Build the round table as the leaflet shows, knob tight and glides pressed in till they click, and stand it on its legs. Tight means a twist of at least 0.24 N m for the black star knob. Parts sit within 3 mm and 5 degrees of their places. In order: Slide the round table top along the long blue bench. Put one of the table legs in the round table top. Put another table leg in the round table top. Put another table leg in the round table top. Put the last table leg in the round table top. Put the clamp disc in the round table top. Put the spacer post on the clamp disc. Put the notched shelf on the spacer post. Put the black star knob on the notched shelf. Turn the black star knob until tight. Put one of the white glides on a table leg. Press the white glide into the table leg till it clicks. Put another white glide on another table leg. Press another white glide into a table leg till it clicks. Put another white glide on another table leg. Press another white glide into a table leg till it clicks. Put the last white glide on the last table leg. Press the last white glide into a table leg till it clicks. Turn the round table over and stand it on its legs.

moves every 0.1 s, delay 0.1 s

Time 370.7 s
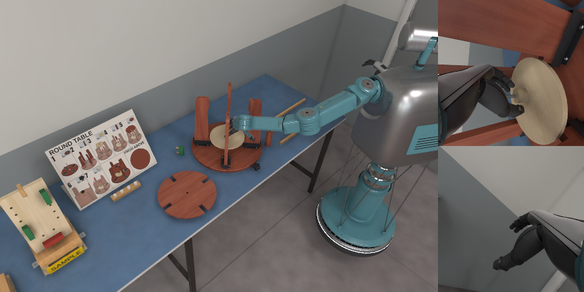C544 R742768702465574557468433567084t515497624i521596626m504596625e798769597 L518772565445582515477502403048t515485624i521421626m504422625e598708508

L500448500e504479491
L500448500e504481493
L500449500e503483495
L502448501501500500500t500504500i500496500m500496500e502483496
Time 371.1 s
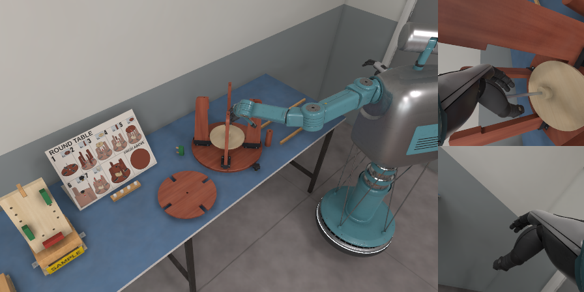C544 R742768702465574557468433567084t515497624i521596626m504596625e798769597 L518750565445583515477502403048t515485624i521421626m504422625e599700505

L506448501502500499500e504484495
L513448504505501498500e507486492
L520449507508502496500e509489490
L526453509511502494500e507493490
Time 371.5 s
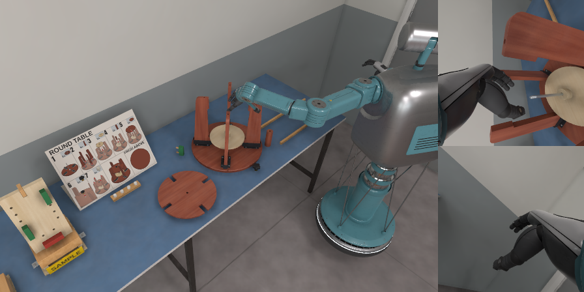C544 R742768702465574557468433567084t515497624i521596626m504596625e798769597 L521731565447583518476505403055t515488624i521418626m504418625e601695503

L529459512513502491500e507497491
L531466515514502488500e508501491
L532473517515502487500
L532480518516500487500
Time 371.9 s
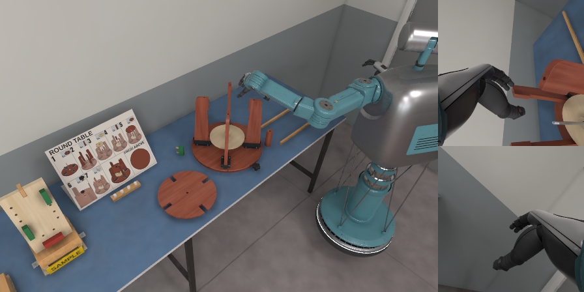C544 R742768702465574557468433567084t515497624i521596626m504596625e798769597 L533713571457584533476525406056t515489624i521418626m504418625e604693499

L533487521516498487500
L533499526513494490500
L532515530509489493500
L528529530504486499500e518492485
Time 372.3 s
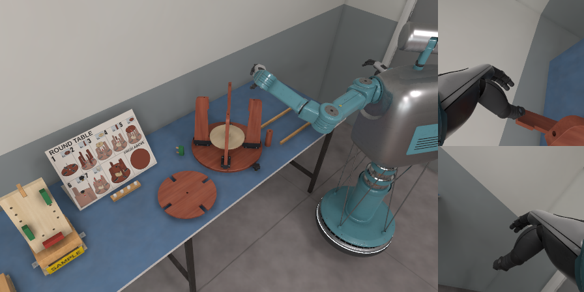C544 R742768702465574557468433567084t515497624i521596626m504596625e798769597 L549708582470581550488549414056t515489624i521418626m504418625e611695492

L522540525497485505500e513474493
L515541518492488509500
L510536511491493510500
L508531506491496509500
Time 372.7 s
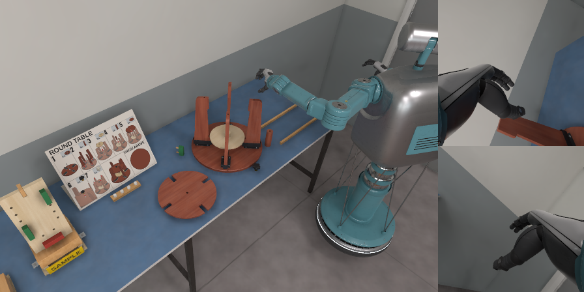C544 R742768702465574557468433567084t515497624i521596626m504596625e798769597 L556722591457581541501546411056t515489624i521418626m504418625e615685491

L509532504491498509500
L511538501489500511500
L514543497487504512500e485465545
L517545491486508512500
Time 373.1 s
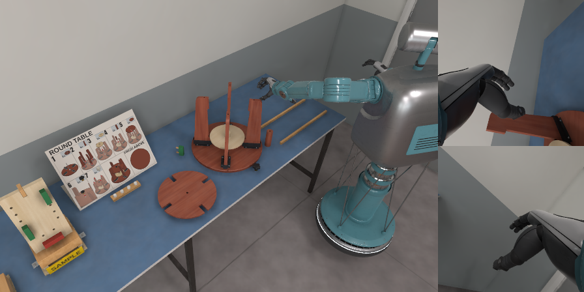C544 R742768702465574557468433567084t515497624i521596626m504596625e798769597 L560738592443578527497531405056t515489624i521418626m504418625e610661508

L520542485487511510500
L522538480488514508500
L523534474490516506500e497510494
L526532468491517504500e502508490
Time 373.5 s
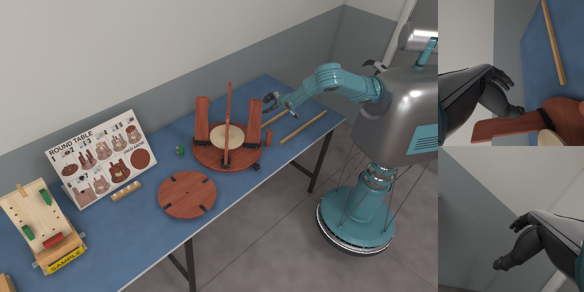C544 R742768702465574557468433567084t515497624i521596626m504596625e798769597 L568755585437574524477512403056t515489624i521418626m504418625e607663511

L525529462492516503500e504504491
L523526458494514502500e502501496
L517526462496511500500e496504502
L505533479498506499500
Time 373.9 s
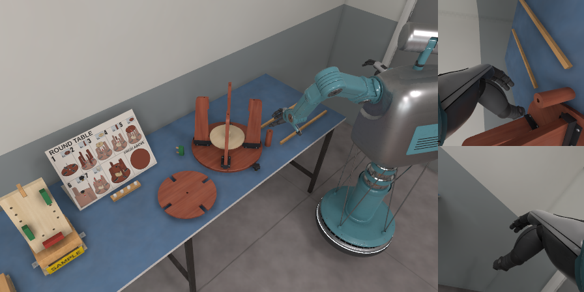C544 R742768702465574557468433567084t515497624i521596626m504596625e798769597 L579767569439574530457501410056t515489624i521418626m504418625e607664509

L495532494499502500500
L494519501499501500500
L498506500
hold
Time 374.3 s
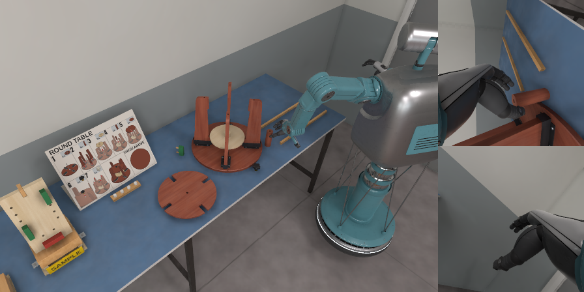C544 R742768702465574557468433567084t515497624i521596626m504596625e798769597 L578777566441574532453500412056t515489624i521418626m504418625e602671511

hold
L497510502
L494519503
L492522504
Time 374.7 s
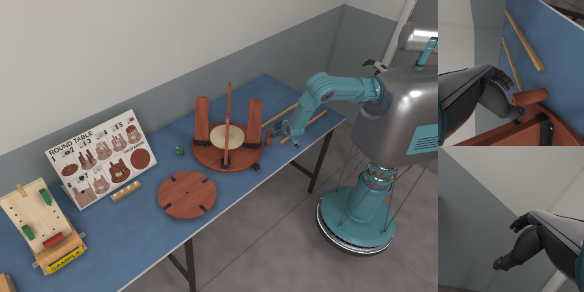C544 R742768702465574557468433567084t515497624i521596626m504596625e798769597 L577779566441574532453500412056t515489624i521418626m504418625e600675512

L492519504
L493518503
L494517503
L497511502
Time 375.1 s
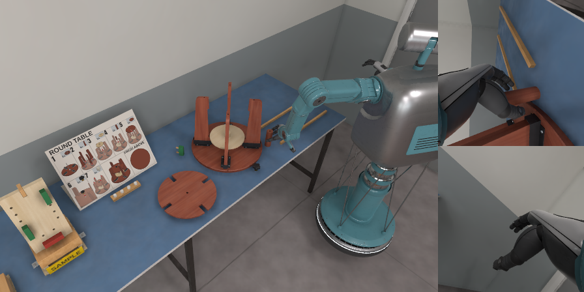C544 R742768702465574557468433567084t515497624i521596626m504596625e798769597 L574788568441574532453500412056t515489624i521418626m504418625e596682516

L499504501
hold
Lt500496500i500502500m500503500
Lt500491500i500508500m500509500
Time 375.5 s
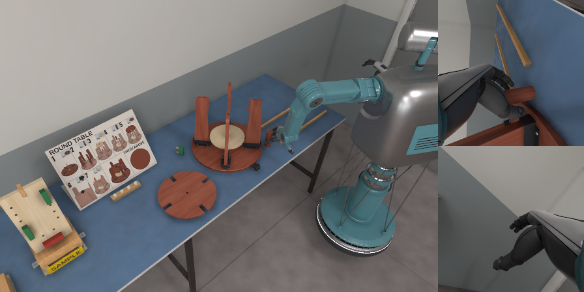C544 R742768702465574557468433567084t515497624i521596626m504596625e798769597 L574790568441574532453500412055t515488624i521418626m504419625e595683516

Lt500487500i500512500m500512500
Lt500489500i500512500m500512500
Lt500489500i500513500m500512500
Lt500490500i500506500m500506500
